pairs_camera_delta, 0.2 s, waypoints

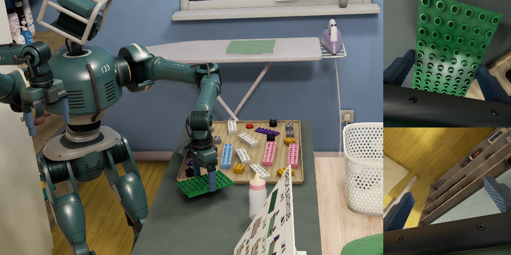R -405 -8 1647, 7 92 39, 62 -35 70, 110. L 41 169 1831, 7 92 40, -44 -33 84, 94. Base. Camera 945, -7 -91 -40

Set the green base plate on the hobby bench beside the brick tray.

R: position x=+0 y=+0 z=+0 | L: position x=-8 y=+4 z=+7 rotation rx=+0.7 ry=+9.1 rz=+4.0 grip=-10 | base forward=+0 left=+0 turn_left=+0.0
